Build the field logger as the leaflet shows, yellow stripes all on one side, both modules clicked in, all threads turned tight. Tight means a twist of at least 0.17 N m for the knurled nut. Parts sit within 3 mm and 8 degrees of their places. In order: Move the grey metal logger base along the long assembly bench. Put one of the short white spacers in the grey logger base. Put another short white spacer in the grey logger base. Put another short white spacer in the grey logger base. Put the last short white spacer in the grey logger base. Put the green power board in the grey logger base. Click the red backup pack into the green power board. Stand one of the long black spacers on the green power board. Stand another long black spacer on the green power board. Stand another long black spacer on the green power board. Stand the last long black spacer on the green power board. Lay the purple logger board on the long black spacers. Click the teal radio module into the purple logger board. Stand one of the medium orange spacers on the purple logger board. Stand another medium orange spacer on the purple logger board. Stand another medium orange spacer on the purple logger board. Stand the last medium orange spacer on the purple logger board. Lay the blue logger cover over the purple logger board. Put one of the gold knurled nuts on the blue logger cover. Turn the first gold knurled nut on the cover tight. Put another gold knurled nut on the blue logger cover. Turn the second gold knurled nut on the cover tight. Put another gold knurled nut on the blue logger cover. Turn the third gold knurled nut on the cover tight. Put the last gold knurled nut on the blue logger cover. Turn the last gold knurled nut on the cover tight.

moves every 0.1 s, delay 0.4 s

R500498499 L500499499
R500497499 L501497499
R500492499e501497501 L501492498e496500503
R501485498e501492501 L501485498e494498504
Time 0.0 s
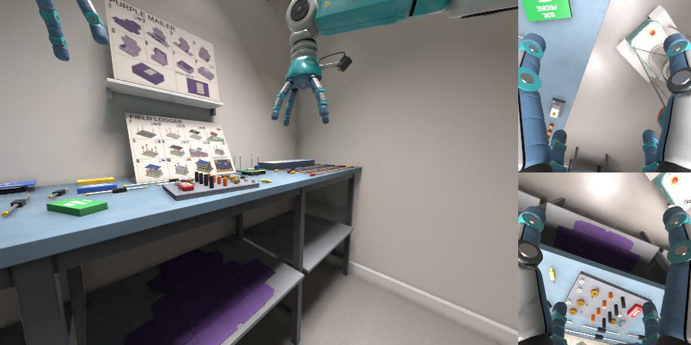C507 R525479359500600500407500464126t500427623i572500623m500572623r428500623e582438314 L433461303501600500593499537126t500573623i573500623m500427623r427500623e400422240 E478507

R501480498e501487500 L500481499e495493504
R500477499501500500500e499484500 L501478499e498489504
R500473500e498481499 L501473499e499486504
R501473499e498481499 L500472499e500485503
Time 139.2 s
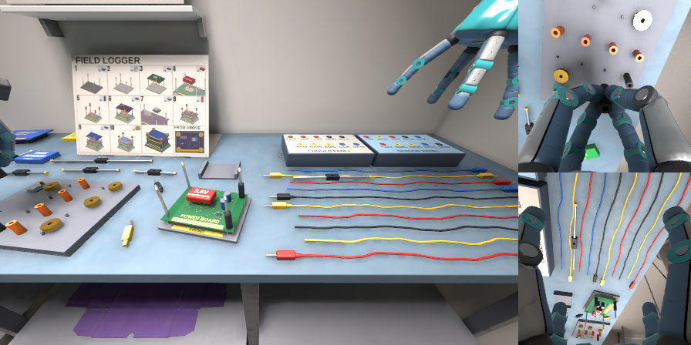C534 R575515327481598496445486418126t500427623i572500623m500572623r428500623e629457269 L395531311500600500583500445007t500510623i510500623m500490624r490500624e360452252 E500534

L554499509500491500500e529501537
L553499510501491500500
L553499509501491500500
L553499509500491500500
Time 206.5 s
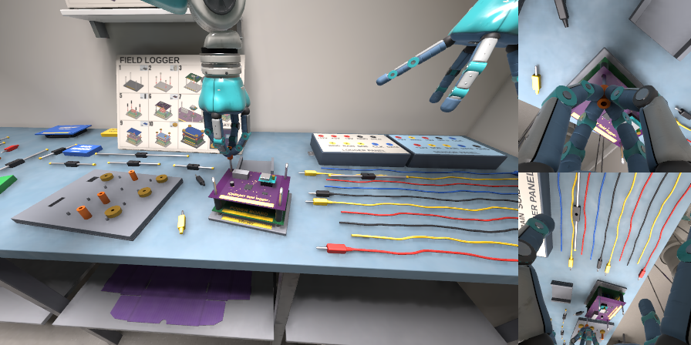C534 R575515327486599498441490420116t500435623i595500610m500565623r404500608e628457270 L486536328500600500525500597006t500510623i511500623m500490623r491500623e423464298 E500534

L500516499
L500512499t500493496i490501495m501510495r510501495
L500507499t500498499i497500499m500503499r503500499
Lt500501500i501500500m500499500r499500500
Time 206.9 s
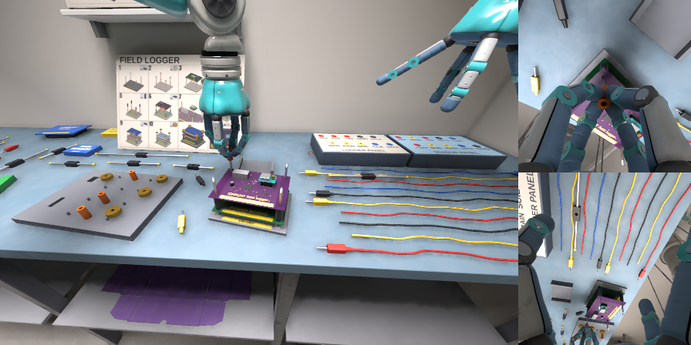C534 R575515327486599498441490420116t500435623i595500610m500565623r404500608e628457270 L486538328500600500525500597006t500510623i511500623m500490623r491500623e423464299 E500534

Lt500502500i502500500m500498500r498500500
Lt500503500i503500500m500497500r497500500
Lt500504500i504500500m500496500r496500500
Lt500506500i507500500m500493500r492500500
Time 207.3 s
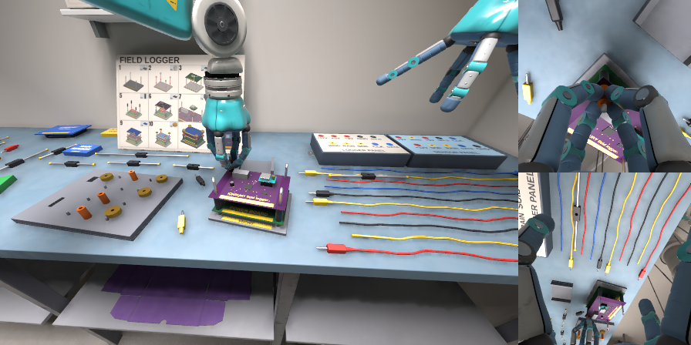C534 R575515327486599498441490420116t500435623i595500610m500565623r404500608e628457270 L486544328500600500525500597007t500510623i511500623m500490623r491500624e424468299 E500534

Li505500500
Li503500500
hold
hold
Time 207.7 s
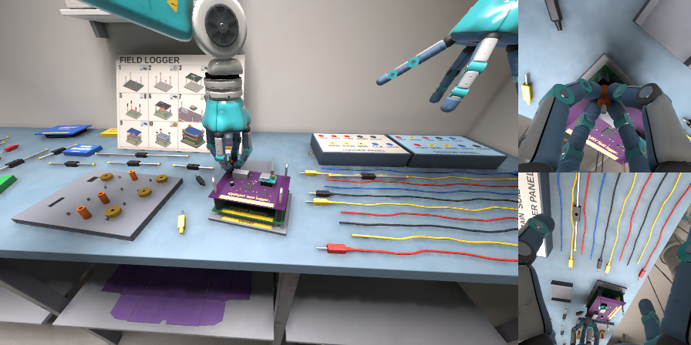C534 R575515327486599498441490420116t500435623i595500610m500565623r404500608e628457270 L486544328500600500525500597013t500514623i514500623m500487623r488500624e424468299 E500534

hold
Re500501500 L496485500e496488499
L489472501
L473473503
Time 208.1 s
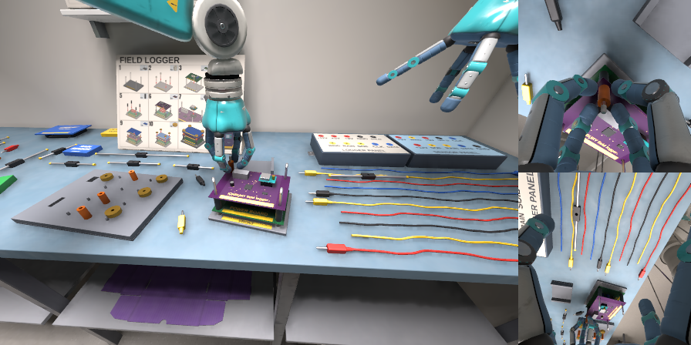C534 R575515327486599498441490420116t500435623i595500610m500565623r404500608e628457270 L486544328500600500525500597023t500518623i519500623m500481623r481500624e424468299 E500534

L457482504
L448491505
L446497506
L446499506
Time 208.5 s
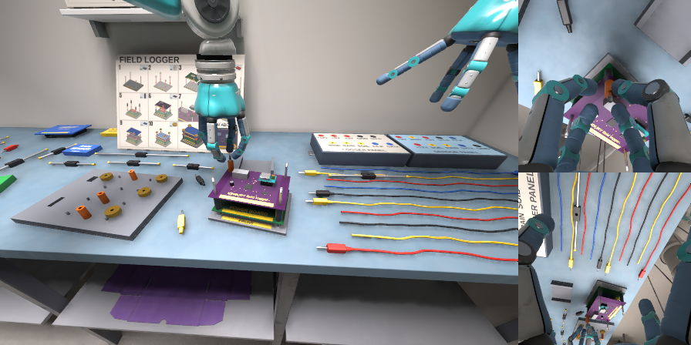C534 R575515327486599498441490420116t500435623i595500610m500565623r404500608e628457270 L482537329500600500525500597024t500518623i519500623m500481623r481500624e421463298 E500534

L446499505
L446498505
L446499506
L448503506
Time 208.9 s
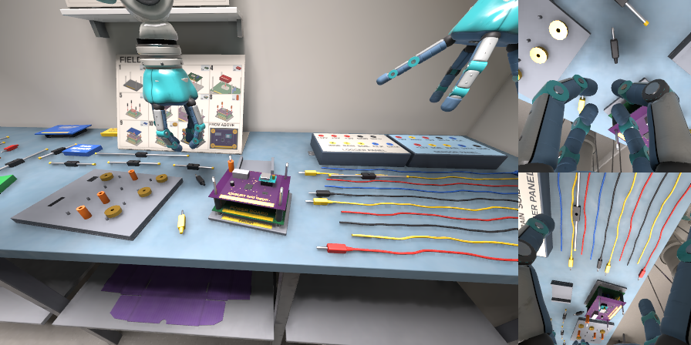C534 R575515327486599498441490420116t500435623i595500610m500565623r404500608e628457270 L460534332500600500525500597024t500518623i519500623m500481623r481500624e404459294 E500534

L454509504
L470516502
L486520501
L496513500
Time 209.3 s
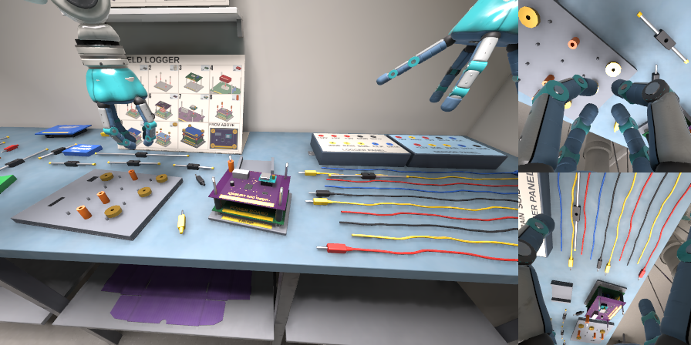C534 R575515327486599498441490420116t500435623i595500610m500565623r404500608e628457270 L435534335500600500525500597024t500518623i519500623m500481623r481500624e388459286 E500534

hold
hold
hold
hold
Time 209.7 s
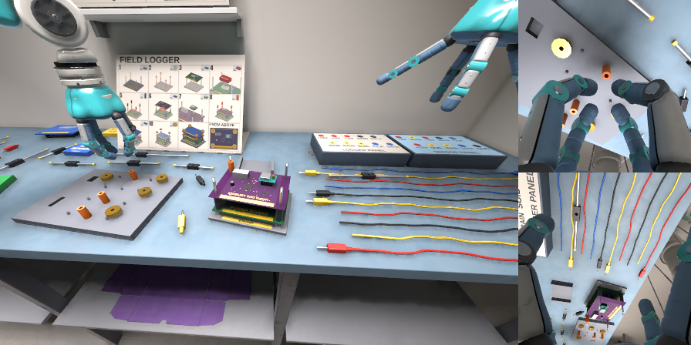C534 R575515327486599498441490420116t500435623i595500610m500565623r404500608e628457270 L424541336500600500525500597024t500518623i519500623m500481623r481500624e382463282 E500534

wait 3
L502508499
L503518500e506508505
L502523499
L500521499
L500518499
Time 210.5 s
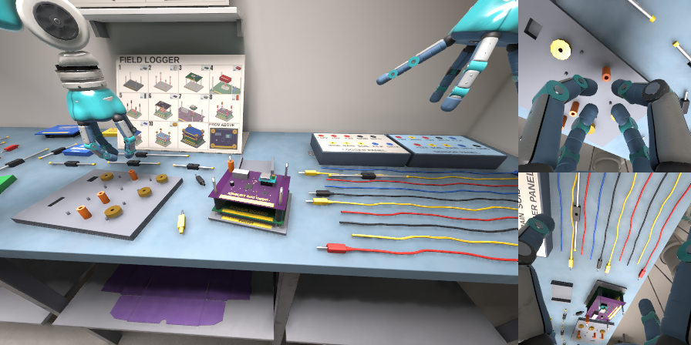C534 R575515327486599498441490420116t500435623i595500610m500565623r404500608e628457270 L424542336500600500525500597024t500518623i519500623m500481623r481500624e382463282 E500534

L500512499
L500505499
L500501499
hold
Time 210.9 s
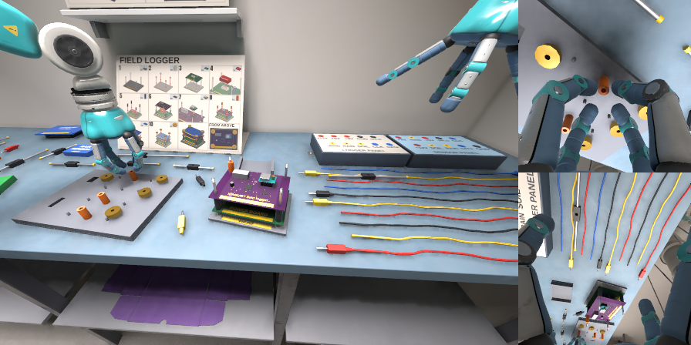C534 R575515327486599498441490420116t500435623i595500610m500565623r404500608e628457270 L425551336500600500525500597024t500518623i519500623m500481623r481500624e384468284 E500534

Lt500495500i495500500m500506500r506500500
hold
Lt500495500i495500500r506500500
Lt500495500i494500500m500506499r507500499
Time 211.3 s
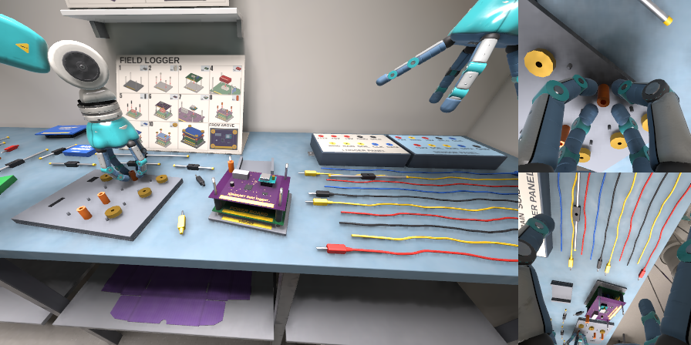C534 R575515327486599498441490420116t500435623i595500610m500565623r404500608e628457270 L425555336500600500525500597024t500518623i519500623m500481623r481500624e385470284 E500534

Lt500495500i495500500m500506499r507500499
Lt500495500i494500500m500506500
Lt500499499i498500499m500502499r502500499
Lt500496497i492500495m500507496r506500496
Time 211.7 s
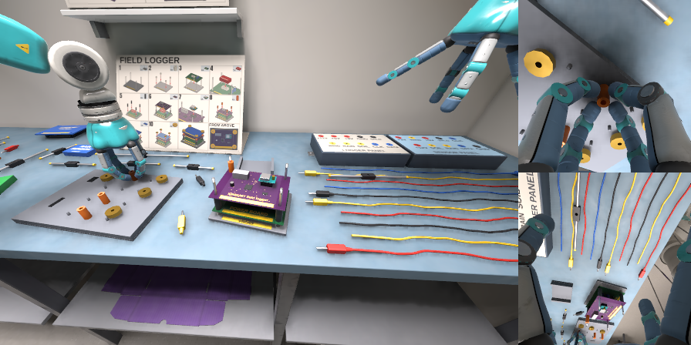C534 R575515327486599498441490420116t500435623i595500610m500565623r404500608e628457270 L425555336500600500525500597014t500514623i515500623m500486624r486500624e385470284 E500534

Lt500493495i488500492m500512492r511500493
Lt500490495i486500492m500514492r514500492
Lt500491495m500512493
Lr513500493
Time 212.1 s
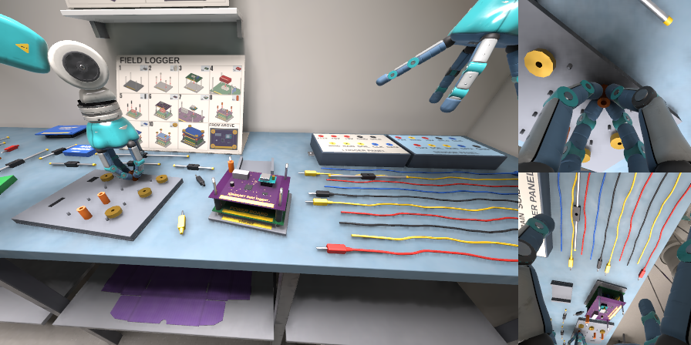C534 R575515327486599498441490420116t500435623i595500610m500565623r404500608e628457270 L425555336500600500525500597009t500511624i512500625m500489624r490500624e385470284 E500534

hold
hold
L500486499
L500471499
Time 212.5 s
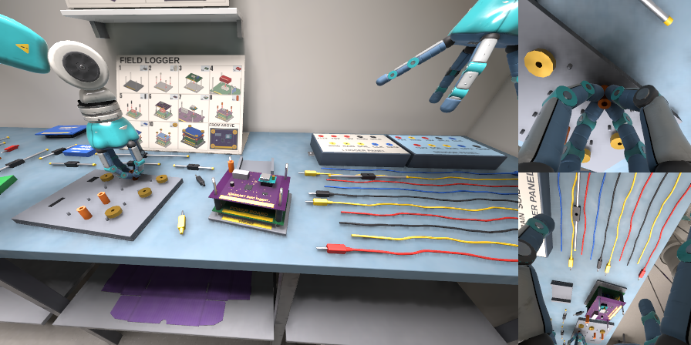C534 R575515327486599498441490420116t500435623i595500610m500565623r404500608e628457270 L425555336500600500525500597006t500510623i510500623m500490623r491500623e385470284 E500534

L501457499
L504450498
L516455492
L531465485
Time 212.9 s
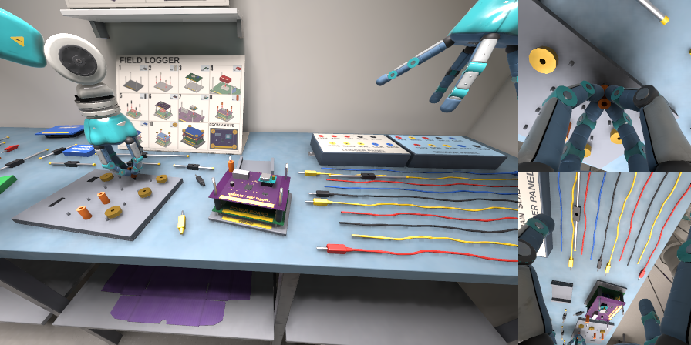C534 R575515327486599498441490420116t500435623i595500610m500565623r404500608e628457270 L425551336500600500525500597006t500510623i510500623m500490623r491500623e385469284 E500534

L542479480e514486508
L548492477
L550498475
L550499476
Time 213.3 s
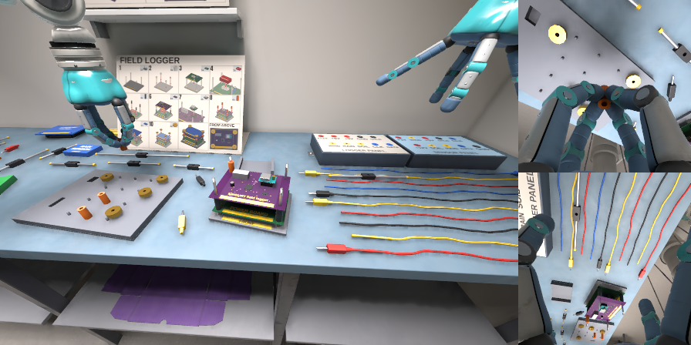C534 R575515327486599498441490420116t500435623i595500610m500565623r404500608e628457270 L430532334500600500525500597006t500510623i510500623m500490623r491500623e383459282 E500534

L550499476
L550499476
L549498476e534498514
L546499477e534498512
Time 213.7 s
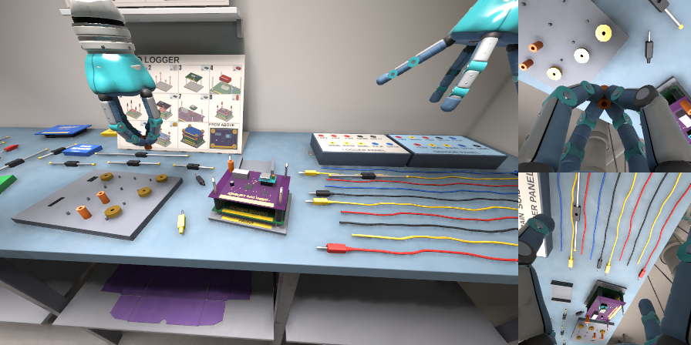C534 R575515327486599498441490420116t500435623i595500610m500565623r404500608e628457270 L451529324500600500525500597006t500510623i510500623m500490623r491500623e390455287 E500534

L535503482e528502509
L523507488500499499500
L511504494
L503501498500500500500
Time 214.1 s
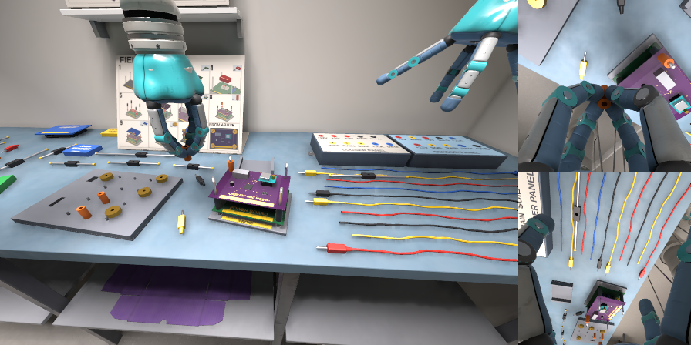C534 R575515327486599498441490420116t500435623i595500610m500565623r404500608e628457270 L473529313500600500525500597006t500510623i510500623m500490623r491500623e404455294 E500534

hold
hold
hold
hold
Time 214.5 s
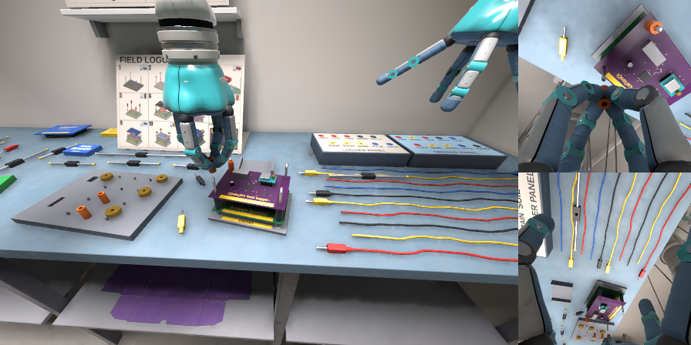C534 R575515327486599498441490420116t500435623i595500610m500565623r404500608e628457270 L482531309500600500524500597006t500510623i510500623m500490623r491500623e414456296 E500534

L499499499
hold
L499499499
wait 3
L499503500
L498507501
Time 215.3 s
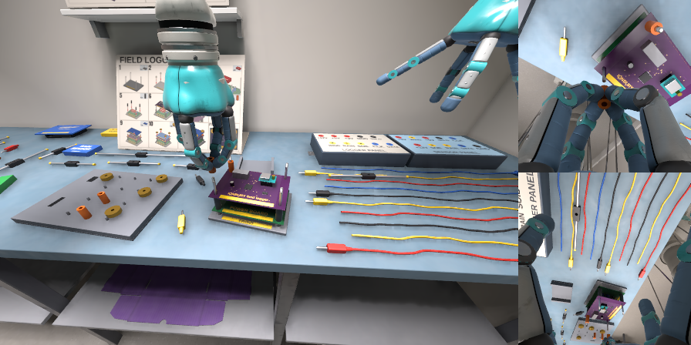C534 R575515327486599498441490420116t500435623i595500610m500565623r404500608e628457270 L481531309500600500524500597006t500510623i510500623m500490623r491500623e414456296 E500534

L498507501
L499506500
L500505499i488501494m500512493
L500505499
hold
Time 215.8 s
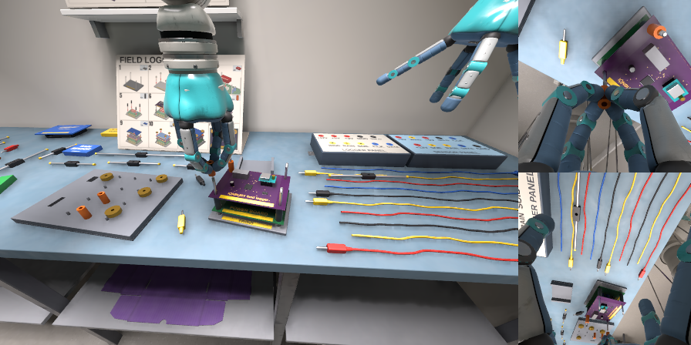C534 R575515327486599498441490420116t500435623i595500610m500565623r404500608e628457270 L481534310500600500524500597006t500510623i510500623m500490623r491500623e413457297 E500534

L500500499
hold
hold
L500507499
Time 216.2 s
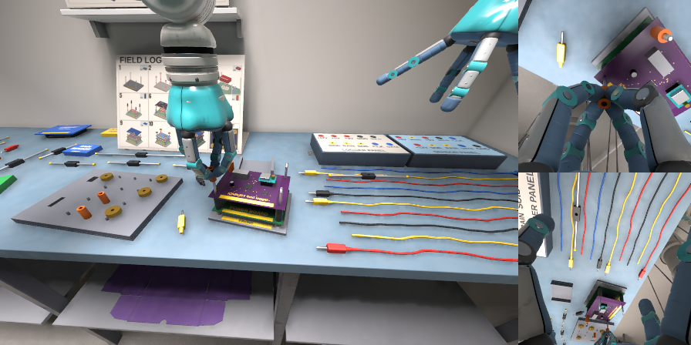C534 R575515327486599498441490420116t500435623i595500610m500565623r404500608e628457270 L481536310500600500524500597006t500510623i511500623m500490623r491500623e414459297 E500534

L500514499
L500515499
L500512499t500494497i491501495m500509495r509501495
L500506499t500498499i497500499m500503499r503500499
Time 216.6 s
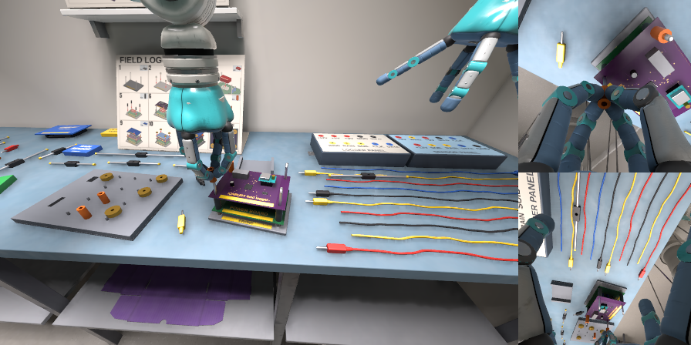C534 R575515327486599498441490420116t500435623i595500610m500565623r404500608e628457270 L481537310500600500524500597006t500510623i511500623m500490623r491500623e414460297 E500534

Lt500501500i501500500m500499500r499500500
L500499499t500502500i502500500m500498500r498500500
Lt500503500i503500500m500497500r497500500
Lt500504500i504500500m500496500r496500500
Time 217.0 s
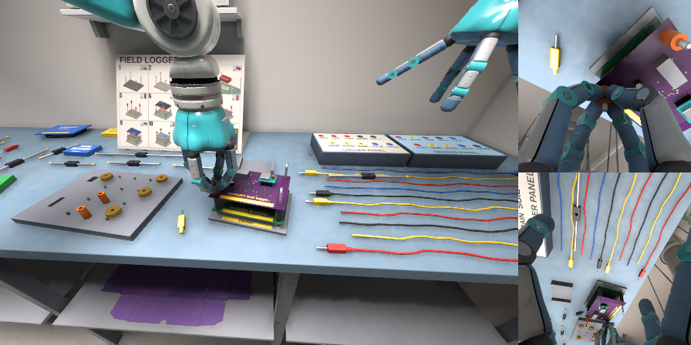C534 R575515327486599498441490420116t500435623i595500610m500565623r404500608e628457270 L481544310500600500524500597007t500510623i511500623m500490623r491500623e415464297 E500534

Lt500506500i506500500m500494500r493500500
hold
Lm500496500
hold
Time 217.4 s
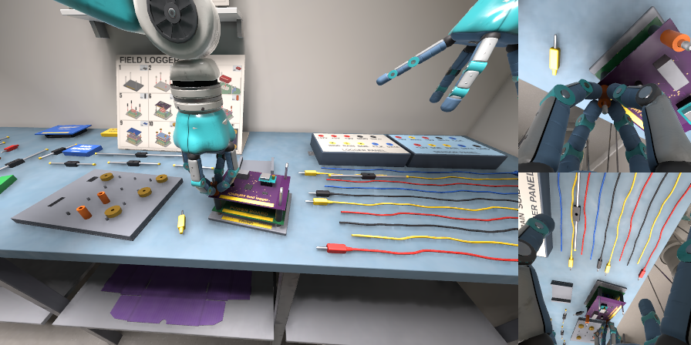C534 R575515327486599498441490420116t500435623i595500610m500565623r404500608e628457270 L481544310500600500524500597012t500513623i513500623m500488623r488500623e415464297 E500534

hold
hold
L496485500
L489473501500501500500
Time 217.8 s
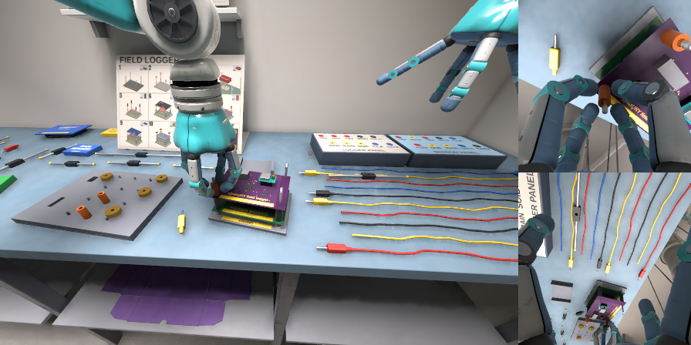C534 R575515327486599498441490420116t500435623i595500610m500565623r404500608e628457270 L481544310500600500524500597023t500518623i518500623m500482623r482500623e415464297 E500534

L474475502500505500500
L459483503500509500500
L451490504500511500500
L448496504500511500500
L447499504499511500500e459495477
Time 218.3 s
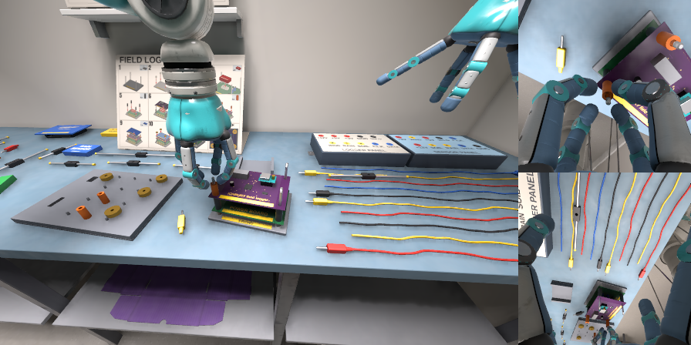C534 R575515327486599498441490420116t500435623i595500610m500565623r404500608e628457270 L479538310500600500525500597023t500518623i519500623m500482623r482500623e412460296 E500534

L447499504499511500500e462494475
L448499505500511500500
L448500505500511500500
L450504504500510501500
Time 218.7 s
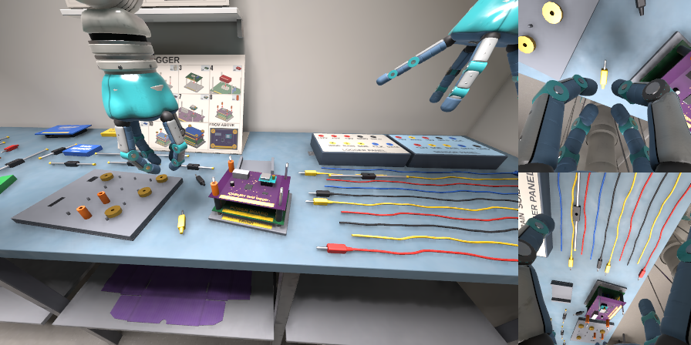C534 R575515327486599498441490420116t500435623i595500610m500565623r404500608e628457270 L458534312500600500539500592023t500518623i519500623m500482623r482500623e394457289 E500534

L456509504500510501500
L471516503
L487519500500502500500
L496512499
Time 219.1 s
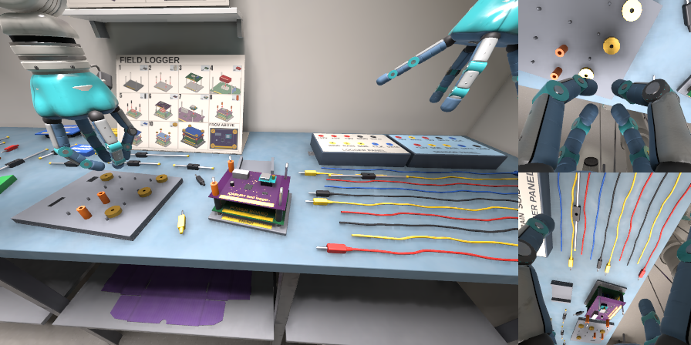C534 R575515327486599498441490420116t500435623i595500610m500565623r404500608e628457270 L435534315501600500554500584023t500518623i519500623m500482623r482500623e378455278 E500534

hold
hold
hold
hold
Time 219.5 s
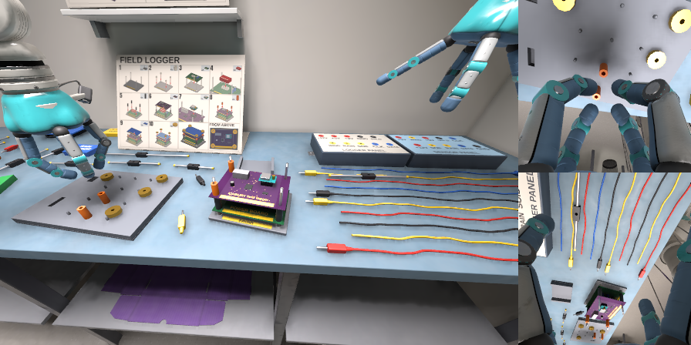C534 R575515327486599498441490420116t500435623i595500610m500565623r404500608e628457270 L422541316500600499562500579023t500518623i519500623m500482623r482500623e372458272 E500534

hold
L501499500
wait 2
L500498499
hold
L500500499
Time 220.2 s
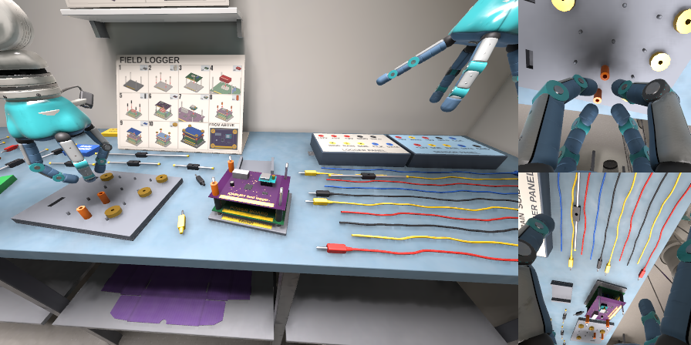C534 R575515327486599498441490420116t500435623i595500610m500565623r404500608e628457270 L422542316500600500562500579023t500518623i519500623m500482623r482500623e372459273 E500534

L500509499
L500518500
L500521500e504510506
L500521499e505508506
L500518498e503509504
L500512499
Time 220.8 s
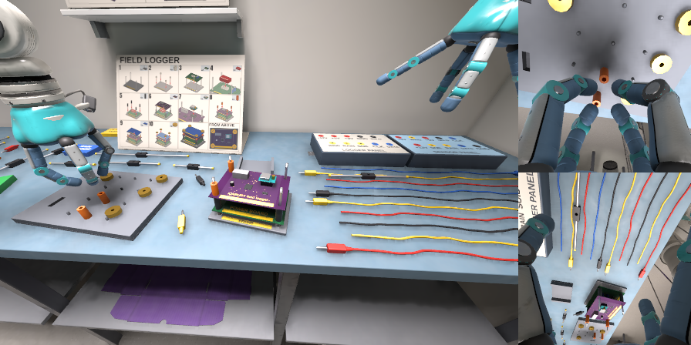C534 R575515327486599498441490420116t500435623i595500610m500565623r404500608e628457270 L422545316500600500562500579023t500518623i519500623m500482623r482500623e372460273 E500534

L500505500
hold
hold
Lt500496500i496500500m500504500r504500500
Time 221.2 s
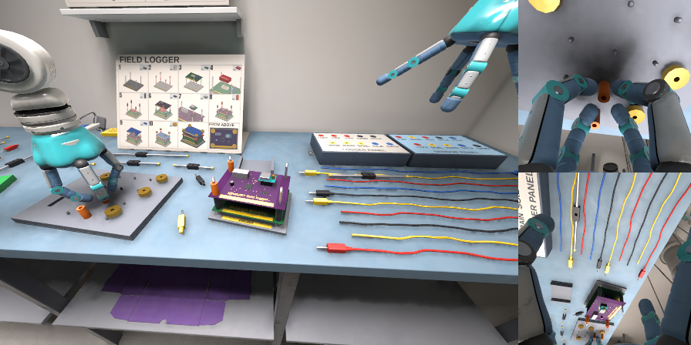C534 R575515327486599498441490420116t500435623i595500610m500565623r404500608e628458270 L422554316500600500562500579023t500518623i519500623m500482623r482500623e374464275 E500534

Lt500495500i495500500r505500500
Li495500500m500505500
Lt500495500i494500500m500505500r505500500
Lt500495500i494500500m500505500r505500500
Li494500500m500505500r505500500
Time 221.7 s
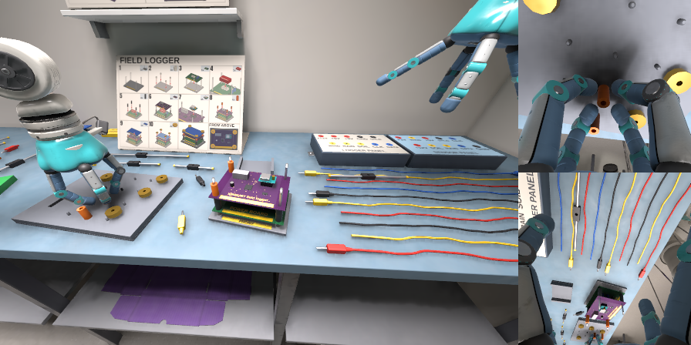C534 R575515327486599498441490420116t500435623i595500610m500565623r404500608e628457270 L422555316500600500562500579022t500518623i518500623m500482623r482500623e374465276 E500534

Lt500495500i494500500m500505500r505500500
Lt500499499i497500498m500502499r502500499
Lt500496497i492500495m500507496r507500496
Lt500493495i487500492m500512493r512500493
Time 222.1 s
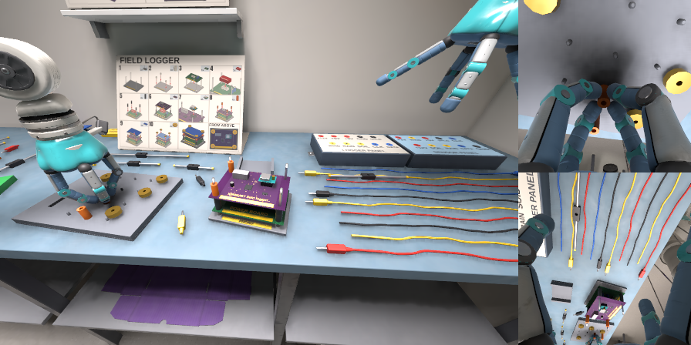C534 R575515327486599498441490420116t500435623i595500610m500565623r404500608e628457270 L422555316500600500562500579011t500512623i512500624m500487623r487500623e374465276 E500534

Lt500491495i485500492m500514492r514500492
Li486500492
hold
hold
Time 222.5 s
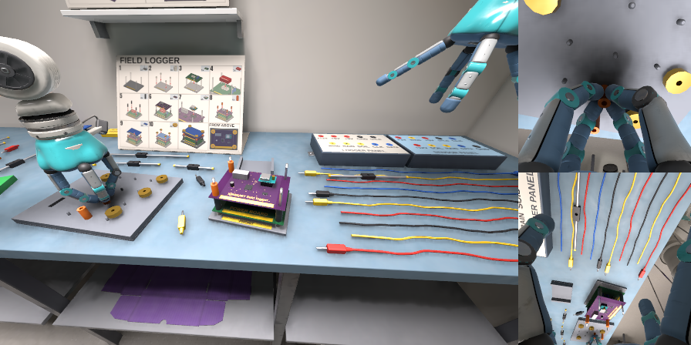C534 R575515327486599498441490420116t500435623i595500610m500565623r404500608e628457270 L422555317500600500562500579008t500510623i510500624m500489624r489500624e374465276 E500534

L500487499
L501473499
L501460500
L503454500
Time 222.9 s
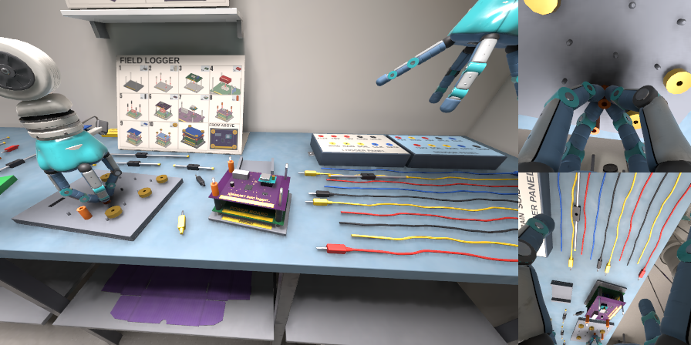C534 R575515327486599498441490420116t500435623i595500610m500565623r404500608e628457270 L422555317500600500562500579006t500509622i510500623m500490623r490500623e374465276 E500534

L514455500500498500500
L528462501500496500500
L541477502500495500500e523488520
L549491502500494500500e531495527
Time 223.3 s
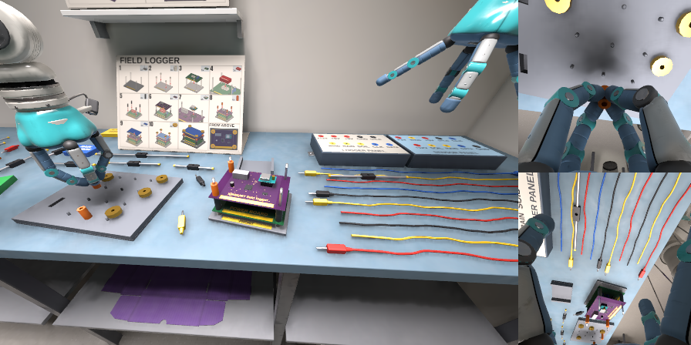C534 R575515327486599498441490420116t500435623i595500610m500565623r404500608e628457270 L422542317500600500562500579006t500509622i510500623m500490623r490500623e373460274 E500534

L552497502500493500500
L552498502500493500500
L552499502500493500500
L552499502501493500500
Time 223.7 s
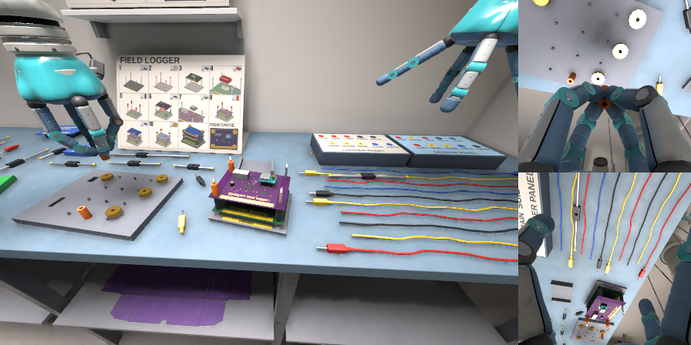C534 R575515327486599498441490420116t500435623i595500610m500565623r404500608e628457270 L436529317500600500557500582006t500509622i510500623m500490623r490500623e378453277 E500534

L552499502501493500500
L552499502500493500500
L552498502500494499500
L552498502501494499500e546501510
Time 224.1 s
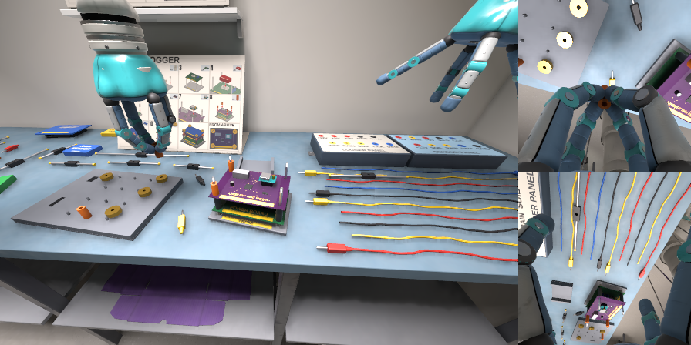C534 R575515327486599498441491420116t500435623i595500610m500565623r404500608e628457270 L459529318500600500547500588006t500509622i510500623m500490623r490500623e394454289 E500534

L551499502501493500500
L551499502501493500500
L551499501500493500500
L548499501500494500500
